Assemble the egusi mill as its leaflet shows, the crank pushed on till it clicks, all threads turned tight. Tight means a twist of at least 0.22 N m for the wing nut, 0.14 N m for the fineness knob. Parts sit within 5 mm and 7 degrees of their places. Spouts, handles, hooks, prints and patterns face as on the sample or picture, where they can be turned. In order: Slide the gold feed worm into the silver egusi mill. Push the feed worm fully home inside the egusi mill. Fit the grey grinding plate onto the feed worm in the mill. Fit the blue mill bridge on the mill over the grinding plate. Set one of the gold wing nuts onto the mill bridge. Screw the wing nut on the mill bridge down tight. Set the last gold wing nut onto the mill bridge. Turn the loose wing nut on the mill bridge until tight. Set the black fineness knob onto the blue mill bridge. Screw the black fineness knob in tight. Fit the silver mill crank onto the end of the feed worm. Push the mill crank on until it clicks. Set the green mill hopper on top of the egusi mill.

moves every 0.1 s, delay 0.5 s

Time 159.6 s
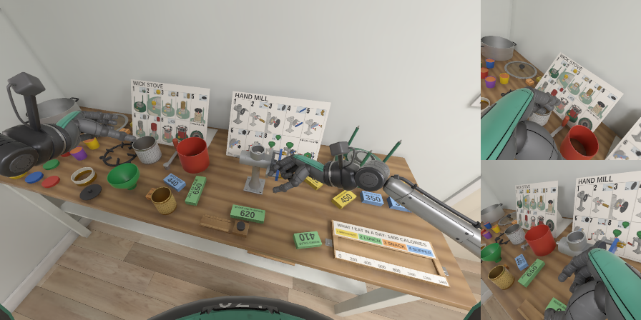C546 R522602327425565486486506599027t515518624i515575625m507544575r490540566l479539560e613575243 L422571345558558558571500429096t515512623i521394624m504394625r487393622l472396602e383576225 E500546

R483498494508488486500
R483498494508488486500
R483498493508488486500
R484499493509488486500
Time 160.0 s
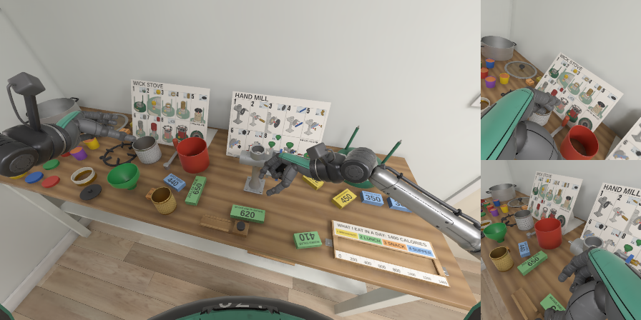C546 R516602325442580483471499596027t515518624i515575625m507544575r490540566l479539560e610577250 L422571344558558558571500429096t515512623i521394624m504394625r487393622l472396602e383576225 E500546

R484500493508488486500
R483502493508489486500
R483507494508489486500
R484519493508489486500
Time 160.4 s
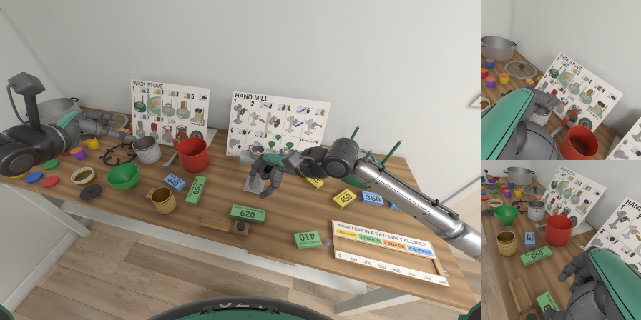C546 R510602323461591485455496589027t515518624i515575625m507544575r490540566l479539560e605579258 L422571345558558558571500429096t515512623i521394624m504394625r487393622l472396602e383576225 E500546

R486532494507490488500
R490545496505493492500
R495551497503496496500
R499552498
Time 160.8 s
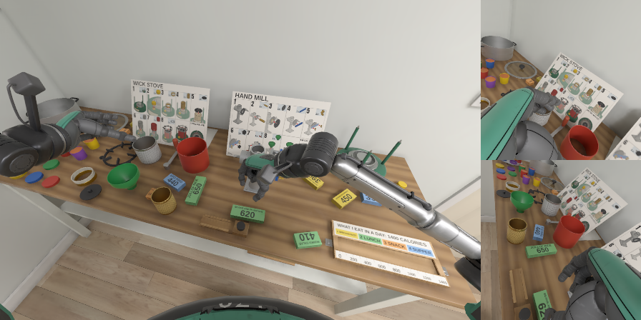C546 R504602321482598491441497580027t515518624i515575625m507544575r490540566l479539560e599580266 L422571345558558558571500429096t515512623i521394624m504394625r487393622l472396602e383576225 E500546

R501546499
R501535500
R500522500
R500510500
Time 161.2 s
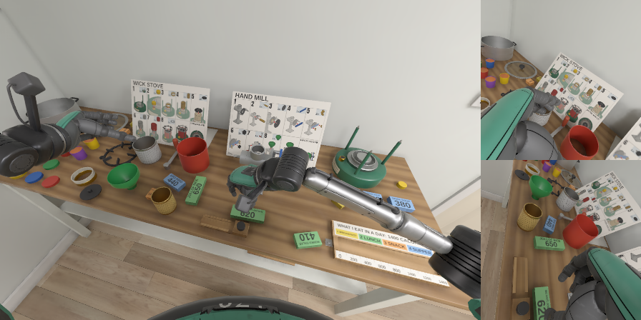C546 R499614319499600499430500572027t515518624i515575625m507544575r490540566l479539560e593583269 L422571344558557558571500429096t515512623i521394624m504394625r487393622l472396602e383576225 E500546

hold
hold
hold
R501506501
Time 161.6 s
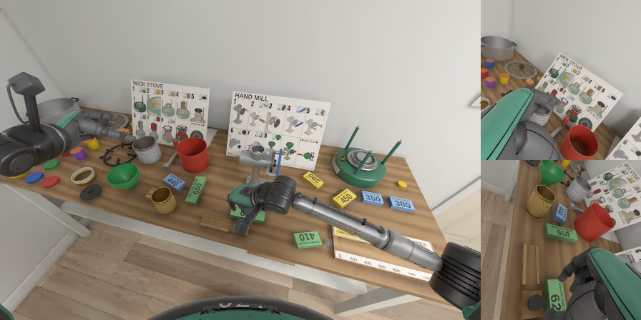C546 R499632319501600500429501571027t515518624i515575625m507544575r490540566l479539560e592587264 L422571345558557558571500429096t515512623i521394624m504394625r487393622l472396602e382576225 E500546

R501514501
R501524501
R501528501e498503496
R501528500500500501500
R500523500
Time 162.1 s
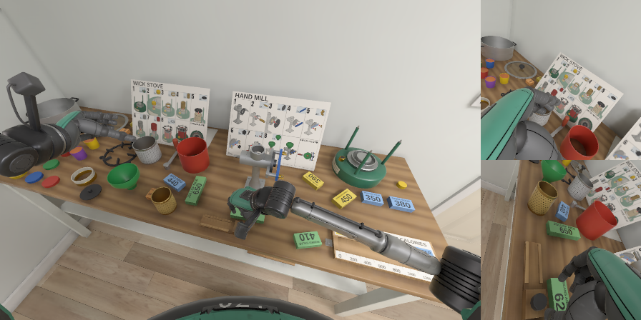C546 R499635319501600500429500571027t515518624i515575625m507544575r490540566l479539560e592588263 L422571345558557558571500429096t515512623i521394624m504394625r487393622l472396602e383576225 E500546

R500518500
R500512500
R500507500
hold
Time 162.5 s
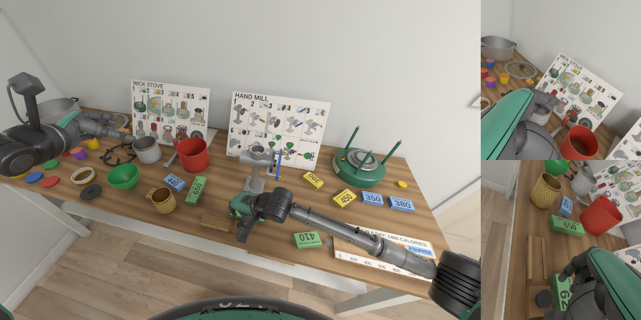C546 R500643319501600500429501571027t515518624i515575625m507544575r490540566l479539560e591589262 L422571344558557558571500429096t515512623i521394624m504394625r487393622l472396602e383576225 E500546

hold
hold
R501501499t500503500i500498500
R501502499t500508499i500493499m500500498r500500498l500500499
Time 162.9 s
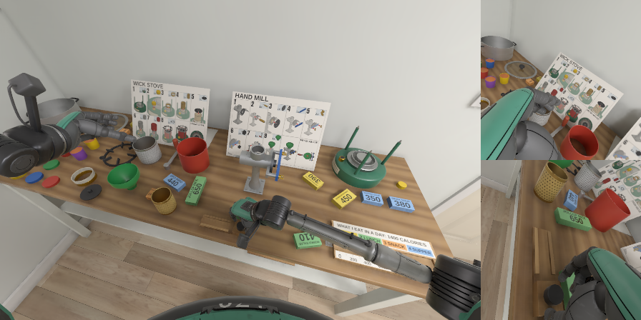C546 R500651319500600500429500571027t515518624i515575625m507544575r490540566l479539560e590590260 L422572345558557558571500429096t515512623i521394624m504394625r487393622l472396602e383576225 E500546

R501502499t500505500i500495500m499500500r500499500l500499500
R500501500t500504500i500496500
Rt500503500i500497500m500500501r500500501
Rt500503500i500496500
Rt500504500i500496500l500501500
